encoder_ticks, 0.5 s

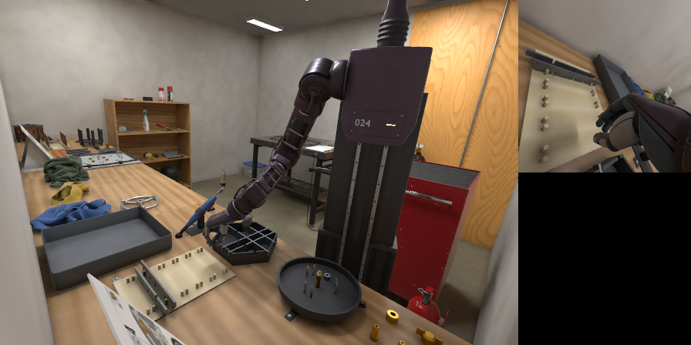R joints -36 22 8 111 -21 -66 81, 224 -398 86, 0 -12 -99, 41 -91 11, 8, tips 12 29 105, 20 50 105, 6 50 105, -8 33 55, -18 33 50. Torso joints 926. Base. Camera 796 7 521, -87 -40 -27, -43 90 6
1640,2300,2144,3306,1804,1295,2966,8,12,29,105,20,50,105,6,50,105,-8,33,55,-18,33,50,926,0,0,2048

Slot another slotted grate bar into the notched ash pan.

1835,2547,1975,3101,2007,1542,2722,8,12,29,105,20,49,105,6,49,105,-8,34,55,-18,33,50,927,0,0,2048
